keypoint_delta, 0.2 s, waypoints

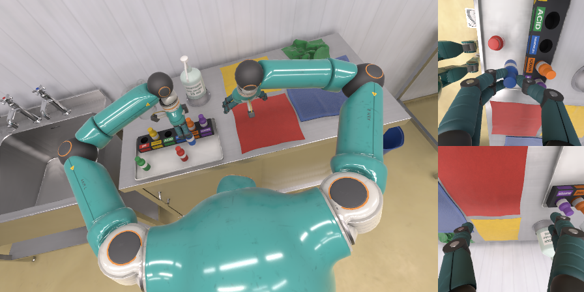R -11 586 523, -9 90 42, -98 -1 -19, 126, tips 0 -75 146, 12 74 147, -12 74 147. L -240 628 456, 0 100 0, -19 0 98, 13, tips 0 16 145, 12 -13 146, -12 -15 147. Base. Camera 1665, -15 85 51, 98 18 0

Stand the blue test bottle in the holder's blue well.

R500500500 L483494517503500487498500512t500492497i500506498m500508497 B500500500
